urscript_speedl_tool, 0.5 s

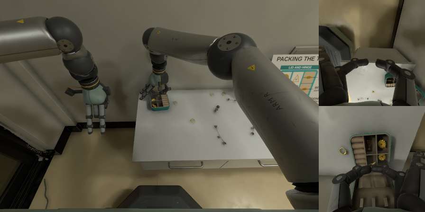R -1 523 517, 0 100 0, -99 0 -14, 0, tips 0 -10 128, 23 96 135, 0 6 130, -23 93 137. L -226 448 346, 0 100 1, 1 -1 100, 14, tips 0 17 129, 23 -103 129, 0 -15 131, -23 -103 129. Base. Head 0 50. Camera 580, 0 77 64, 100 0 0

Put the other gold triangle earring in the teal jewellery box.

speedl(in_tool([0.000, 0.000, 0.052, 0.00, 0.00, 0.02]), a=5) # right
rq_move(255) # right
set_thumb([0.000, 0.000, 0.000]) # right
set_index([0.000, 0.000, 0.000]) # right
set_middle([0.000, 0.000, 0.000]) # right
set_ring([0.000, -0.002, 0.002]) # right
speedl(in_tool([0.000, 0.000, 0.000, 0.00, 0.00, 0.00]), a=5) # left
rq_move(227) # left
set_thumb([0.000, 0.000, 0.000]) # left
set_index([0.000, 0.000, 0.000]) # left
set_middle([0.000, 0.000, 0.000]) # left
set_ring([0.000, 0.000, 0.000]) # left
set_base([0.000, 0.000, 0.000])
set_head([0.00, 0.00])
